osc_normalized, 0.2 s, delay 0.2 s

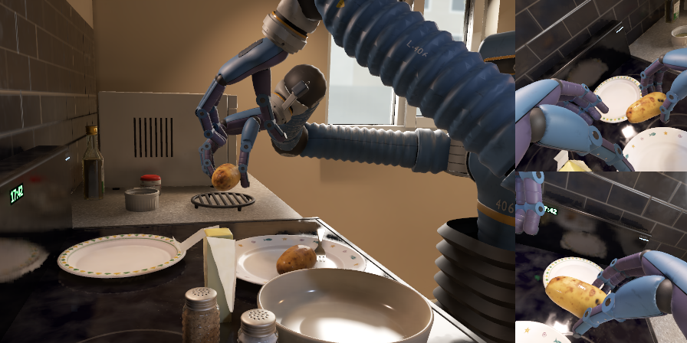R 807 93 150, 29 36 -89, 93 -34 16, 45, tips 15 11 146, 24 73 143, 6 71 143, -10 66 137. L 794 209 235, -13 -28 -95, -96 27 5, 77, tips 15 4 142, 23 -87 143, 6 -87 142, -10 -88 137. Camera 936 888 287, -22 -96 -16, -98 22 2

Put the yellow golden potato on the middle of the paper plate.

[0.257, -0.023, -0.058, -0.006, 0.020, 0.095, 0.47, 0.000, 0.000, 0.000, 0.000, 0.000, 0.000, 0.000, 0.000, 0.000, 0.000, 0.000, 0.000, -0.005, 0.235, 0.051, 0.012, -0.036, 0.000, -0.32, 0.000, 0.000, 0.000, 0.000, 0.000, 0.000, 0.000, 0.000, 0.000, 0.000, 0.000, 0.000]
